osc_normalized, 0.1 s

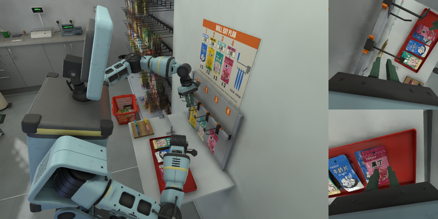R 430 -105 865, 0 0 -100, -6 -100 0, 25. L 618 174 1066, 15 -27 -95, -97 -21 -9, 17. Base. Camera 207 -622 1674, 24 77 -59, 96 -29 0

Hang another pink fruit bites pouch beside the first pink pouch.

[0.000, -0.010, -0.037, 0.000, 0.000, 0.007, 0.55, 0.000, 0.000, 0.000, 0.000, 0.000, 0.000, 0.68, 0.000, 0.000, 0.000]
